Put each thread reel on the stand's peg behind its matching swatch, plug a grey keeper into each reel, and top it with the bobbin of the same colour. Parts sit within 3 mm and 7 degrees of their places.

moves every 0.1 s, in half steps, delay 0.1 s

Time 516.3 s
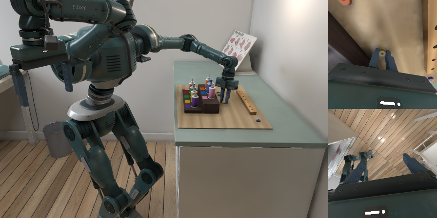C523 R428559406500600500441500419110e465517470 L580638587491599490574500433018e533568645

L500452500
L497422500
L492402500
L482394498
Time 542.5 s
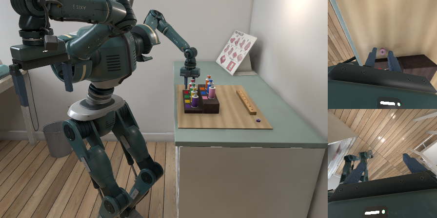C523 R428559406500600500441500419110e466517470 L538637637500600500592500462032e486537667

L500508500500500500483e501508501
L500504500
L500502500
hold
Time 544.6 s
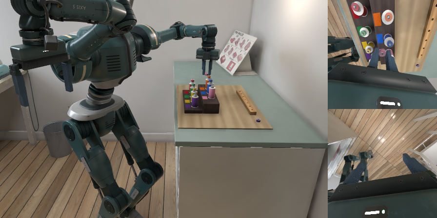C523 R428559406500600500441500419110e465517470 L557600585500600500593500462019e528560651

L520508447e546534450
L513508461
L507506480
L502502493
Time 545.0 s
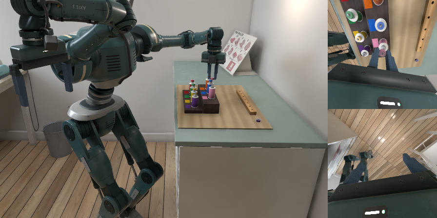C523 R428559406500600500441500419110e465517470 L560601575500600500593500462019e534565643

L500500500
hold
hold
L501506501
L501514501
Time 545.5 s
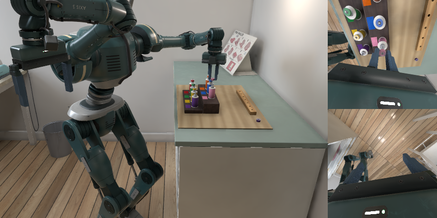C523 R428559406500600500441500419110e465517470 L560602574500600500592500462019e535565643

L501520501
L499522501
L499522501
L500522500
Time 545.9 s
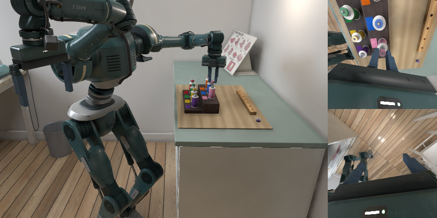C523 R428559406500600500441500419110e465517470 L560606574500600500592500462019e534565644

L501518499
L500512500
hold
hold
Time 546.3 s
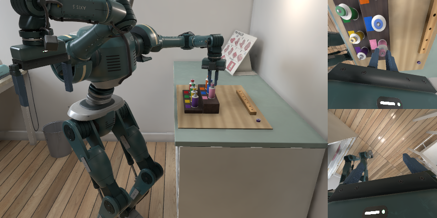C523 R428559406500600500441500419110e465517470 L560608574500600500592500462019e534566644

hold
L500502500500500500512
hold
hold
hold
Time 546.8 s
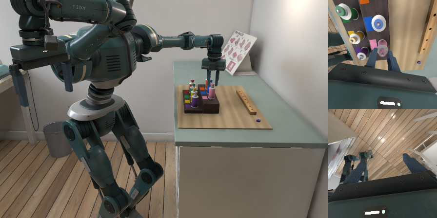C523 R428559406500600500441500419110e465517470 L560609574500600500592500462031e534566644

L500488500
L501468499
L518460484
L543468461
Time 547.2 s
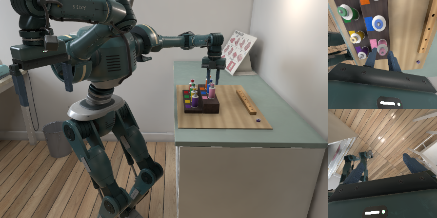C523 R428559406500600500441500419110e465517470 L561606574500600499592500462031e534566644

L564490445
L571516438e545520421
L571534438e538512425
L571542438
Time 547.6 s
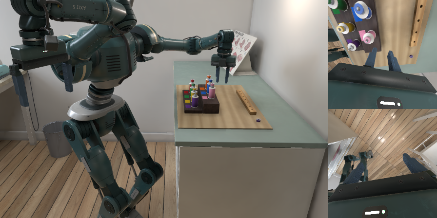C523 R428559406500600500441500419110e466517470 L574604563500600500593500462031e544571626

L569548440
L569552440
L568556441
L568558444
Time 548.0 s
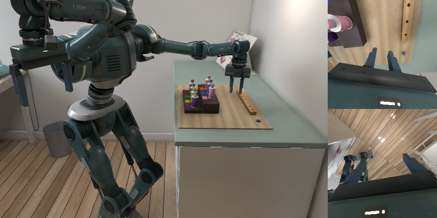C523 R428559406500600500441500419110e466517470 L588614550499600500592500462031e549575610

L566558445
L563558448
L555552453
L547546460
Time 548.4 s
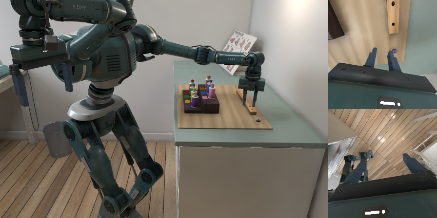C523 R428559406500600500441500419110e466517470 L601626538499600500592501462031e551576592

L537538469
L529530479
L518520487
L509508495
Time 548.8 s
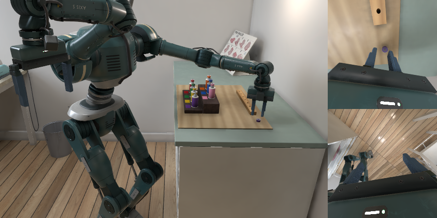C523 R428559406500600500441500419110e466517470 L607632533500600500592500462031e550576581

L503502500500500500500
L501500501
hold
hold
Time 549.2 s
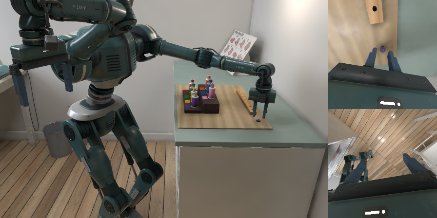C523 R428559406500600500441500419110e466517470 L608633532500600500592500462031e550575579

L501508501
L503518500
L501522499
L501520499
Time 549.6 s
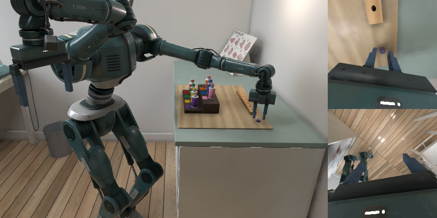C523 R428559406500600500441500419110e466517470 L609636532500600500592500462031e549576577

L500514500
L500510500500500500483
hold
hold
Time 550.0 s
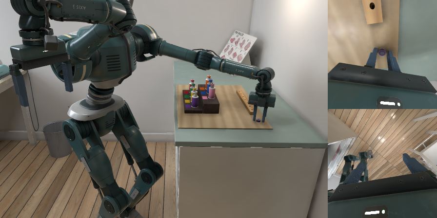C523 R428559406500600500441500419110e466517470 L609638532500600500592500462024e549577577

L500502500
hold
L500502500500500500494
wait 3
L493482504
L481462509
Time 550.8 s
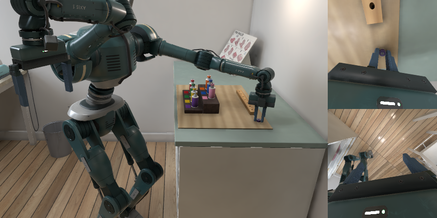C523 R428559406500600500441500419110e466517470 L609638532500600500592500462019e549577576

L461450519
L442450528
L427450536
L417450540
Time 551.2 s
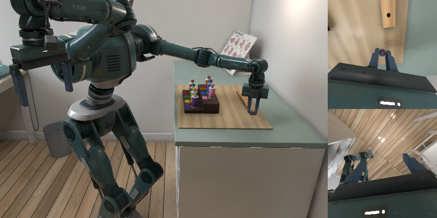C523 R428559406500600500441500419110e466517470 L598627537501600500592499462019e550578596

L407454544
L403456545
L404460546
L404464546
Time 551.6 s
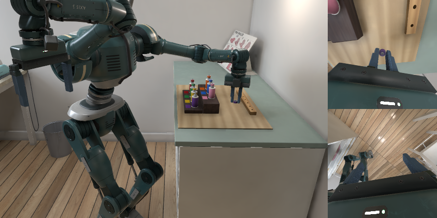C523 R428559406500600500441500419110e466517470 L578618547501600499592499462019e548577615

L403470545
L402470546
L402474546501500501500
L406480545
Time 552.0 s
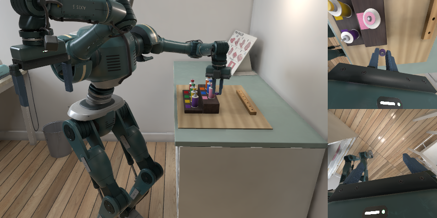C523 R428559406500600500441500419110e466517470 L560612556501600500592499462019e544574626

L415486540
L428492533
L441498527
L455500522
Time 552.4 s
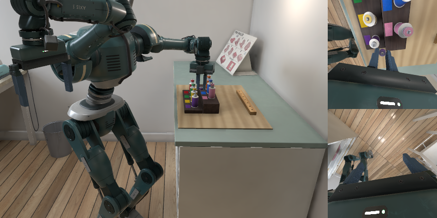C523 R428559406500600500441500419110e466517470 L542610565500600500592500462019e538569639

L474502513
L488500505
L497500500
hold
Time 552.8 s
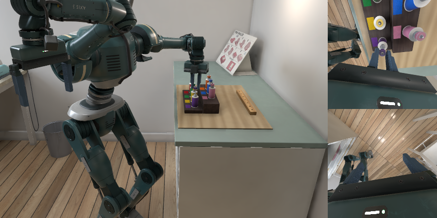C523 R428559406500600500441500419110e466517470 L538610566500600500592500462019e536568641

hold
L501508499
L501514499
L501520499
L500522500
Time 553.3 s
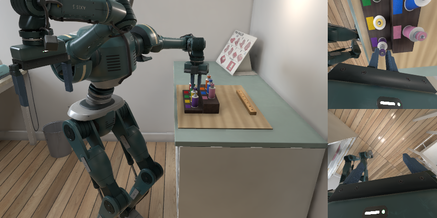C523 R428559406500600500441500419110e466517470 L538611566500600500592500462019e536568641

L500522500
L500522500
L500518500
L500512500
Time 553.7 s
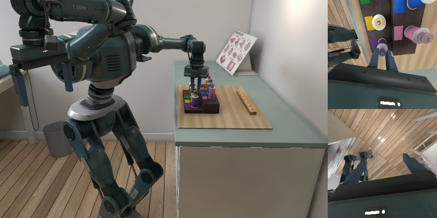C523 R428559406500600500441500419110e466517470 L538616566500600500592500462019e536569641

hold
hold
hold
L500502500500500500513
hold
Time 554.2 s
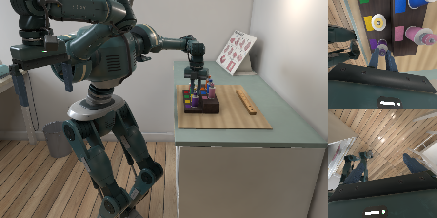C523 R428559406500600500441500419110e466517470 L538617566500600500592500462019e535569641

hold
hold
L500488500
L500466500
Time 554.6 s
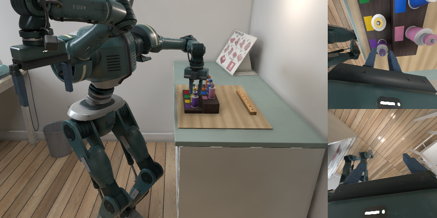C523 R428559406500600500441500419110e466517470 L538617566500600500592500462032e535569641

L500438506
L499414514
L499404531500500500540
L496410549500500500540
